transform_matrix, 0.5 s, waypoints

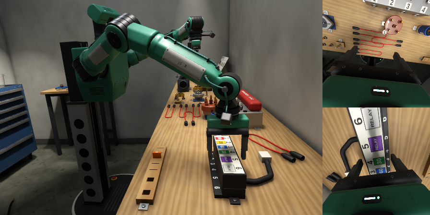R 667 -613 60, 0 0 -100, -100 -1 0, 86. L 589 19 297, 0 0 -100, 0 -100 0, 110. Base. Camera 580 -1220 377, -16 95 -26, 99 15 -7
right matrix: 0.011 -1.000 -0.005 0.667 -1.000 -0.011 0.001 -0.613 -0.001 0.005 -1.000 0.060; gripper: 0.086
left matrix: 1.000 0.000 -0.002 0.589 0.000 -1.000 0.002 0.019 -0.002 -0.002 -1.000 0.297; gripper: 0.110
base: 0.000 0.000 0.000

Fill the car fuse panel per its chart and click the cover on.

right matrix: 0.011 -1.000 -0.007 0.655 -1.000 -0.011 0.001 -0.604 -0.001 0.007 -1.000 0.135
left matrix: 1.000 0.000 -0.002 0.589 0.000 -1.000 0.003 0.019 -0.002 -0.003 -1.000 0.296
